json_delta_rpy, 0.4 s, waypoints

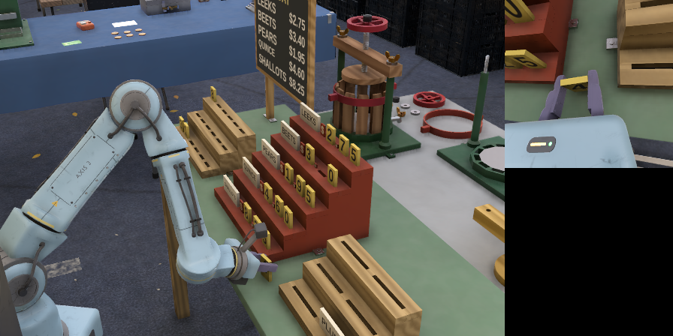R 284 -475 44, 58 -67 -47, -75 -66 1, 33. Base. Camera -798 -641 893, 86 16 -48, 17 -99 -3

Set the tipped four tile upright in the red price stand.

{"arm": {"position": {"x": 8.3, "y": 3.5, "z": 47.9}, "rotation": {"roll": 0.0, "pitch": 0.0, "yaw": -0.5}, "grip": 0.00}}
